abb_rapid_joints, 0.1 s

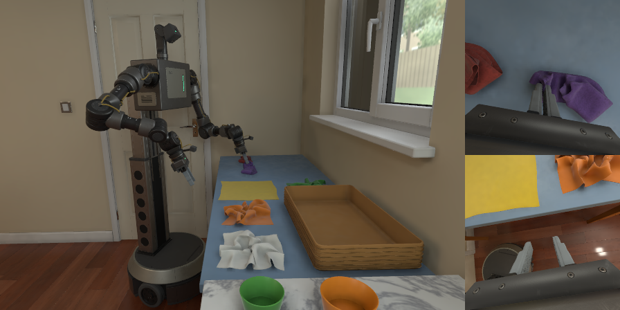R joints 7 66 -37 114 -43 -33 79, 407 -395 898, 40 16 -90, 39 -92 1, 42. L joints 9 14 -24 98 -25 -87 74, 488 219 843, 31 15 -94, 42 -91 -1, 5. Torso joints 897. Base. Camera 999 -1504 1299, -33 92 -22, 94 33 -2
T_ROB_R: MoveAbsJ [7.4,65.6,-37.2,114.1,-42.7,-32.8,78.8], vmax, fine, tool0;
T_ROB_R: g_MoveTo 41.5;
T_ROB_L: MoveAbsJ [9.5,14.0,-24.1,97.8,-25.1,-87.5,74.3], vmax, fine, tool0;
T_ROB_L: g_MoveTo 4.9;
Set_torso [896.7];
Set_base [0.0,0.0,0.0];

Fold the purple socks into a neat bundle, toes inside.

T_ROB_R: MoveAbsJ [7.4,65.6,-37.2,114.0,-42.6,-32.8,78.8], vmax, fine, tool0;
T_ROB_L: MoveAbsJ [12.4,13.0,-27.3,97.9,-25.3,-93.3,74.2], vmax, fine, tool0;
T_ROB_L: g_MoveTo 3.1;
